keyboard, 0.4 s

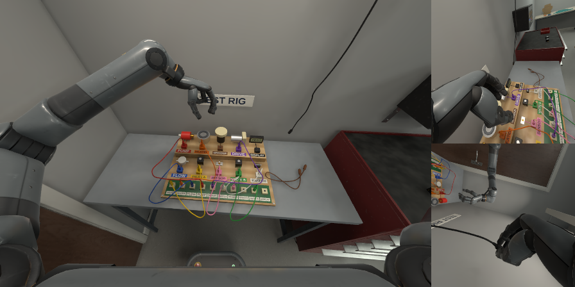R 350 -20 441, -34 39 86, -94 -16 -30, 7, tips 17 34 123, 24 57 124, 6 58 125, -14 43 56. L -37 310 420, 19 94 -28, -81 -1 -59, 36, tips 17 -20 124, 26 -73 125, 6 -73 124, -13 -41 67. Base. Head 0 49. Camera 642, 0 75 66, 100 0 0

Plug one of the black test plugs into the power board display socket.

R> a5 r18 s8 i1 j1 x7 L> x1
